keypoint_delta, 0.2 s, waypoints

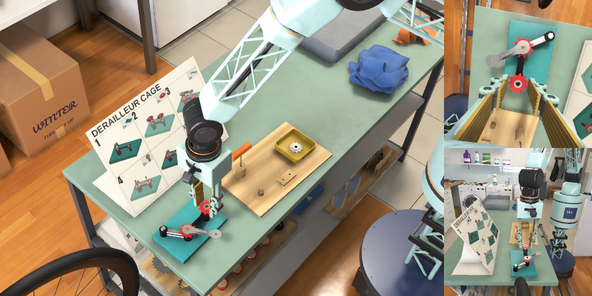R -33 1286 879, 1 100 1, -76 1 65, 45. Camera 1385, 1 77 64, 100 -1 0

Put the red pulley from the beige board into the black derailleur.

R502506500488501505502500493
